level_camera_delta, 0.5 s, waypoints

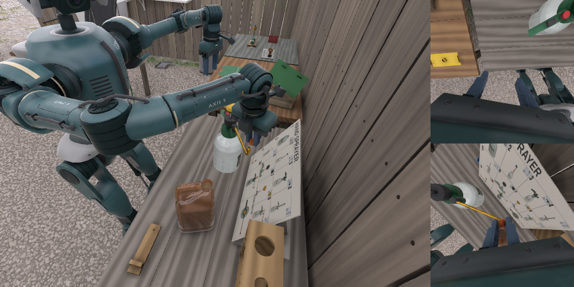R 124 420 476, 15 97 17, 73 1 -68, 16. L -8 401 910, -2 100 1, -52 0 -85, 59. Base. Camera 746, 2 68 74, 100 -3 0

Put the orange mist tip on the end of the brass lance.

R492506494499500501484 L500500500 B500500500
